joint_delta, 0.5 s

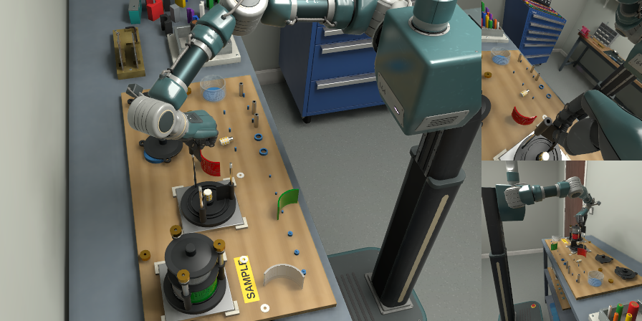R joints 102 4 -119 58 124 -115 -156, 535 -49 225, -1 -16 -99, -90 -43 8, 0, tips 15 41 124, 23 54 125, 7 53 125, -10 42 56, -22 42 51. Torso joints 792. Base. Camera 627 813 1088, -15 -67 -73, -97 22 0

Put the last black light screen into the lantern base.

R489500498501493511500500t502517493i499493497m499492496r500500500l501499501 B500500500
